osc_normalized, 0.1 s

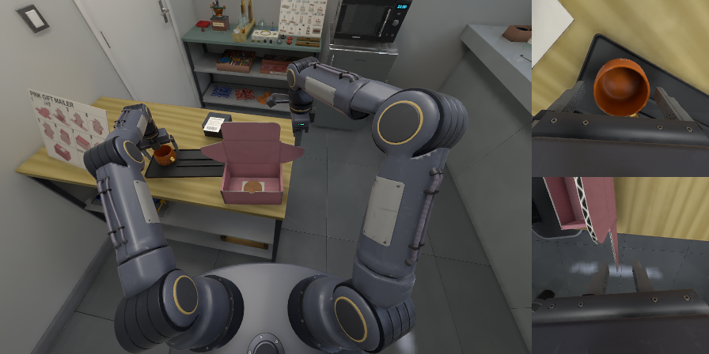R 559 -109 234, 0 -5 -100, 100 -1 0, 36. L 654 463 53, 9 4 -99, 41 -91 0, 110. Base. Head 0 54. Camera 47 1 718, 58 0 -81, 0 -100 0

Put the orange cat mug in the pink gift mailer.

[0.000, 0.000, 0.000, 0.000, 0.000, 0.000, 0.34, 0.002, 0.000, -0.013, 0.000, 0.000, 0.000, -1.00, 0.000, 0.000, 0.000, 0.000, 0.000]
